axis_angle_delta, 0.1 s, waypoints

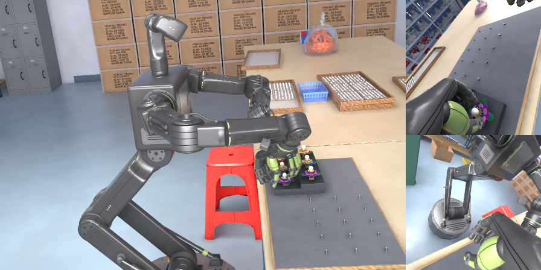R 402 -366 161, -1 0 -100, -70 72 0, 24, tips 15 27 124, 21 66 125, 4 67 125, -13 67 122, -27 69 109. L 451 -131 72, -1 2 -100, -85 53 1, 24, tips 15 -27 125, 21 -66 125, 4 -67 126, -13 -67 122, -28 -69 109. Base. Camera 447 -1673 815, -16 92 -35, 99 14 -9

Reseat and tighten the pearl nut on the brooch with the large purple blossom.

right position: 0.0 0.1 0.0; rotation: 0.99 -0.10 0.12 0.4; gripper: 2.5; thumb: 0.0 0.0 0.0; index: 0.0 0.0 0.0; middle: 0.0 0.0 0.0; ring: 0.0 0.0 0.0; little: 0.0 0.0 0.0
left position: 0.1 0.1 0.1; rotation: -0.05 0.01 -1.00 13.8; gripper: 2.4; thumb: 0.0 -0.1 -0.1; index: 0.0 -0.1 0.0; middle: 0.0 0.0 0.0; ring: 0.0 0.0 0.0; little: -0.1 0.0 0.0
base: 0.0 0.0 0.0
